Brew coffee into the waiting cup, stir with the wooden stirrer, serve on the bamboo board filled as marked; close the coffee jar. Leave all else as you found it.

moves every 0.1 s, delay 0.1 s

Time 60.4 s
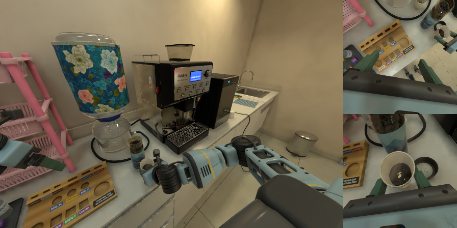C527 R467633347448558563577500564060e567587332 L407576311506590543599500486100e365551225 E474527

R486510489e483510498
R494510495e493507498
R500510499e499505498
R501508500e500504498
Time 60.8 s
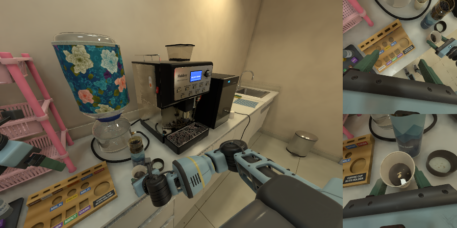C527 R462637343448558563577500564060e562590331 L407576310506590543599500486100e365551225 E474527

R500506500e500503498
Re499501499
R500500500500500500535
hold
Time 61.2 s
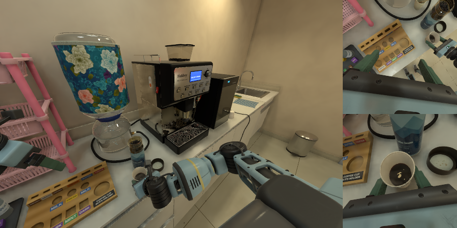C527 R462640343447558563577500564067e562591331 L407577311506590543599500486100e365551225 E474527

hold
hold
hold
hold
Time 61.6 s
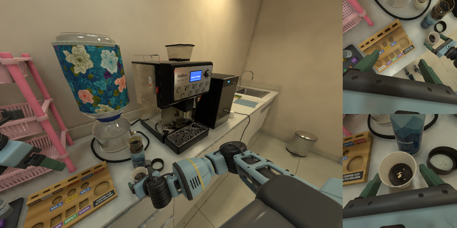C527 R462640343447558563577500564095e562591331 L407577311506590543599500486100e365551225 E474527

hold
hold
R507492492
R514484484
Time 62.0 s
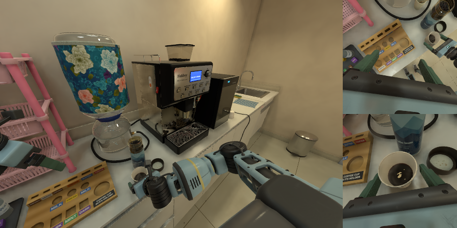C527 R462639343448558563577500564095e563591331 L407577311506590543599500486100e365551225 E474527

R517481480
R517481481e510493502
R515474487e508488504
R512468496499502501460e510484505
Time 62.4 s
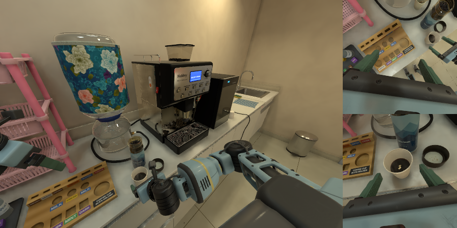C527 R470630335447558563577500564095e568587332 L407577311506590543599500486100e365551225 E474527

R511475510491506505460
R512486522482511508460
R514495531478513510460
R514497535477514512500
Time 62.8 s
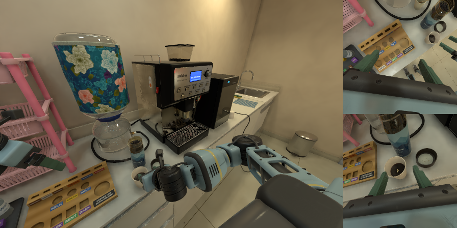C527 R475621341449564558583518553049e578582332 L406577311506590543599500486100e365551225 E474527

R514498537477514512500
R513498537477514511500e520489497
R510498536476514511500e514490498
R506498534476514512500e508494499
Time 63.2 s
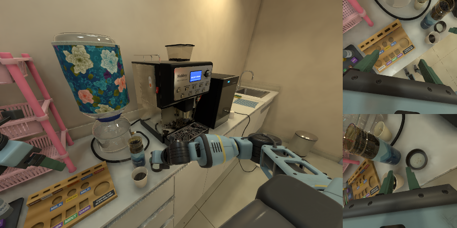C527 R482620359448574542585550518031e587578330 L407577310506590543599500486100e365551225 E474527

R500498533477515512500e500497500
R496499532477515511500
R489498530477514511500
R483501529477514511500
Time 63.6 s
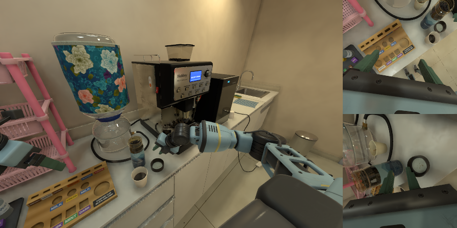C527 R481619372443576530576563483031e583578331 L406576311506590543599500486100e365551225 E474527

R475500529477514512500
R469500528477514512500
R463501526478514511500
R460502524479513510500
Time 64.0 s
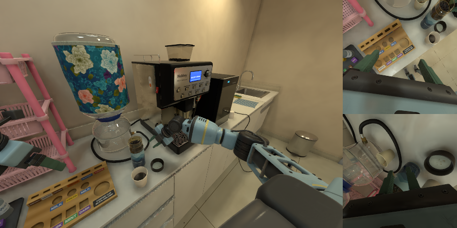C527 R467620386432572515553562442031e567582334 L406577311506590543599500486100e365551225 E474527

R465501519483511508500
R475501512489508505500
R487500506495504503500
hold
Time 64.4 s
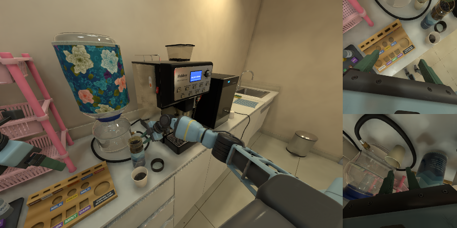C527 R455620392427568510540553425031e551583334 L406577311506590543599500486100e365551225 E474527

hold
hold
R497505501497501505496
R494508501493503510500
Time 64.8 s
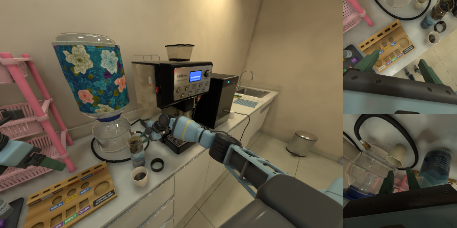C527 R455620392426567510539554425031e551584334 L406577311506590543599500486100e365551225 E474527

R493510501491503513496e496515495
R492508502491503514496
R491510502493503511500
R489509501495502508500
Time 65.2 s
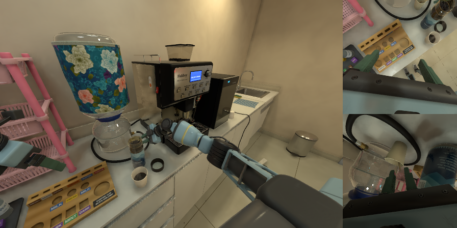C527 R451625392414552505524549416023e547590331 L407576310506590543599500486100e365551225 E474527

R486509501
R485509501499501501500
R490505500
R497502500500500500497
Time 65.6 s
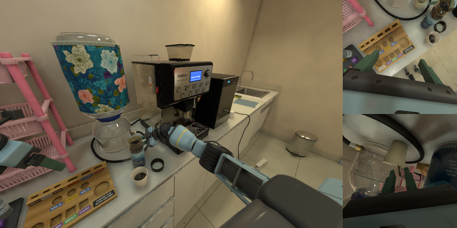C527 R446628393413549505522547415023e540591329 L407576311506590543599500486100e365551225 E474527

hold
hold
R500499500500500500496
hold
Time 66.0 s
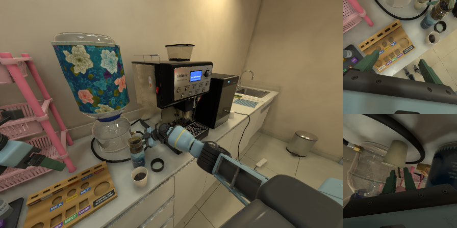C527 R446628393413548505522548415016e540591329 L407576311506590543599500486100e365551225 E474527

R500500501500500500496
hold
R500500500500500500497
hold
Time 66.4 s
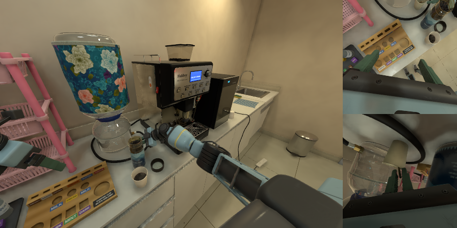C527 R446628393413548505522548415007e539591329 L407576311506590543599500486100e365551225 E474527

R500500500500500500497
hold
hold
hold
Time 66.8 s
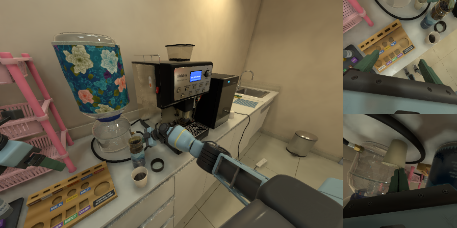C527 R446628393413548505522548415001e539591329 L407576311506590543599500486100e365551225 E474527

R505487495
R510474491
R513470489
R514472487
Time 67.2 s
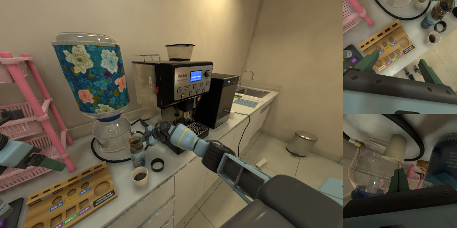C527 R449619390413548505521548415001e550591331 L407576311506590543599500486100e365551225 E474527

R522475487499500498500e538490506
R534478487498501496500e544486505
R547483487496501494500
R556488486494501492500
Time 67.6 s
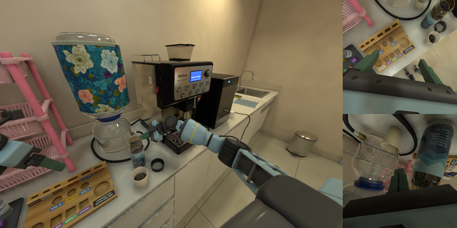C527 R464609384416553505523544413001e569586332 L407576311506590543599500486100e365551225 E474527

R559493482493501490500
R553492477492501488500
R532491464490501485500
R508492451489501482500
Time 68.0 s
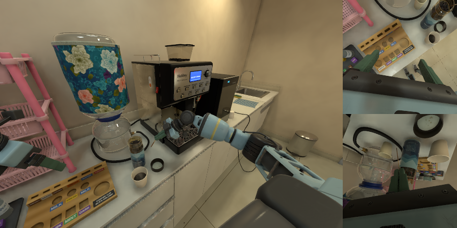C527 R484606372427568500527528408001e587579330 L406576311506590543599500486100e364551225 E474527

R484494449490502482500
R467496453491502484500e467486514
R460497457491501487500e456488515
R461497461492501489500
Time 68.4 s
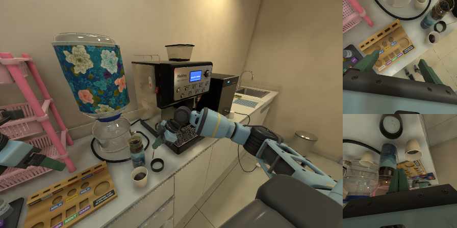C527 R475604354442581492528510405001e576572335 L406577311506590543599500486100e365551225 E474527

R469498469495501491500
R478497478497501494500
R489499488
R497500497499500499500
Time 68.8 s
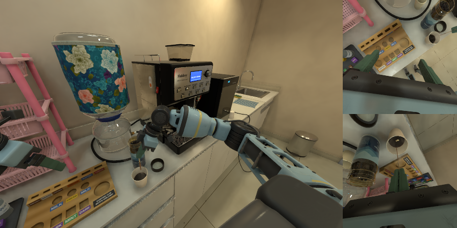C527 R463603341452587486527500404001e563571337 L407576311506590543599500486100e365551225 E474527

hold
hold
R499505499503500502500
R499511498506500503500
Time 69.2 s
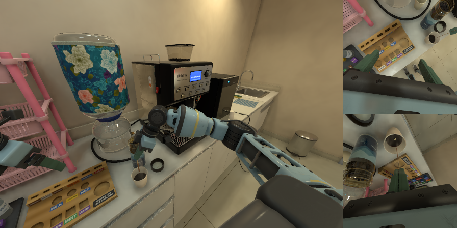C527 R463603341452587486527500404001e563571337 L407576311506590543599500486100e365551225 E474527

R500518497507500503500
R500522498506500503500
R500526499
R500526501
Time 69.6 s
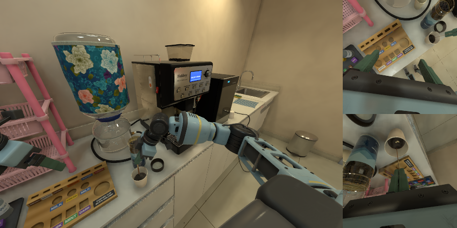C527 R462613340449586494527510404001e566576336 L407577311506590543599500486100e365551225 E474527

R500522505
R502516508e501503499
R510509505
R516504497
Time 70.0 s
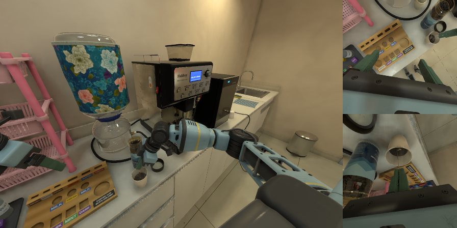C527 R463620343449586494527510404001e568579335 L407576311506590543599500486100e365551225 E474527

R509502486
R496501479
R483500485
R476500497
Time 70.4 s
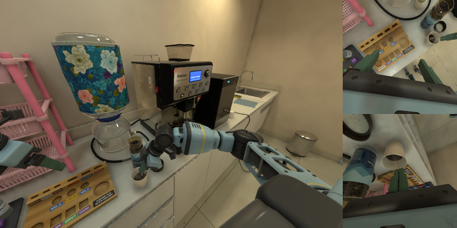C527 R463621336449586494527510404001e568580335 L406576311506590543599500486100e365551225 E474527

R480500512
R490500521
R505499522
R518500516
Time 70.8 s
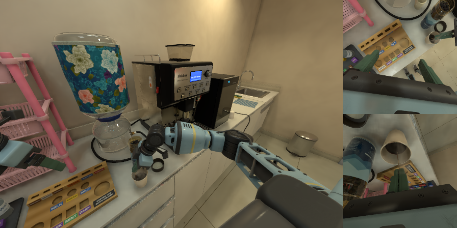C527 R459621343449586494527510404001e563580335 L407577311506590543599500486100e365551225 E474527

R523500502e522496499
R520500488
R509500480
R496501477
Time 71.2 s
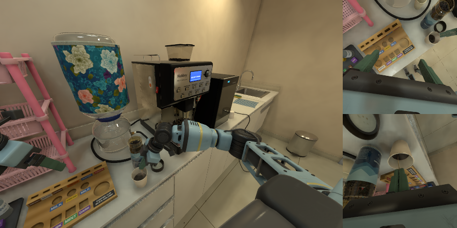C527 R467621341449586495527510404001e571579334 L407576311506590543599500486100e365551225 E474527

R483500485
R476500497
R480500511
R490500521
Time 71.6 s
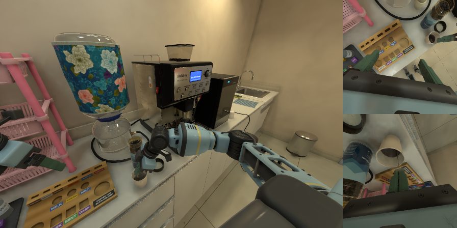C527 R459621337449586494528510404001e563580335 L407577311506590543599500486100e365551225 E474527

R505499522
R518500516
R523500503
R520500488e522497498
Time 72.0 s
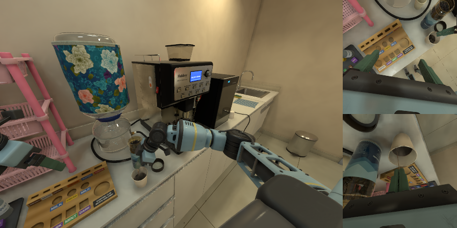C527 R464621344449586494527510404001e568580334 L407576311506590543599500486100e365551225 E474527

R509500479
R495500477
R483501485
R477500497
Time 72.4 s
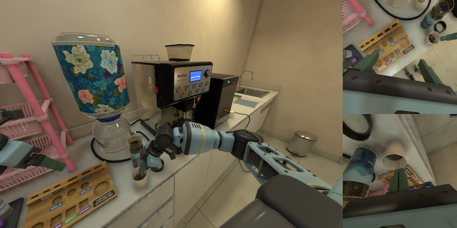C527 R464621336449586494527510404001e568580335 L406576311506590543599500486100e365551225 E474527

R481499512
R490500521
R505500522
R517500516
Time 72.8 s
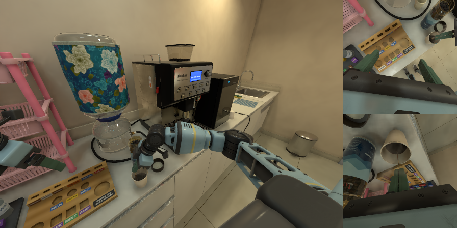C527 R459621343449586494527510404001e563580335 L407577311506590543599500486100e365551225 E474527

R523500503
R521500488e522497498
R509500479
R495499477
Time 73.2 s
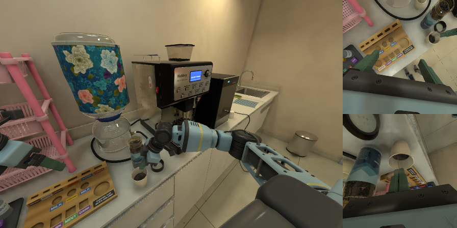C527 R467621341449586494527510404001e571579334 L407576311506590543599500486100e365551225 E474527

R482501485
R476501497
R481500512
R491499521
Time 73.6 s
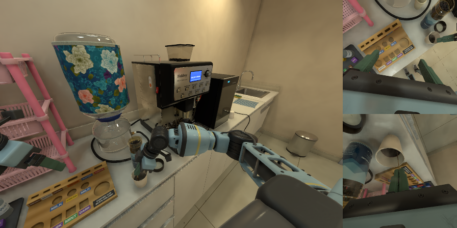C527 R459621337449586494528510404001e563580335 L407577311506590543599500486100e365551225 E474527

R505499522
R517500516
R523500502
R521500488e522497498
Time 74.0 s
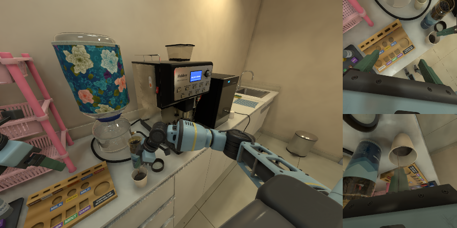C527 R463621345449586494527510404001e568580334 L407576311506590543599500486100e365551225 E474527

R509500480
R495500477
R482501485
R476500497
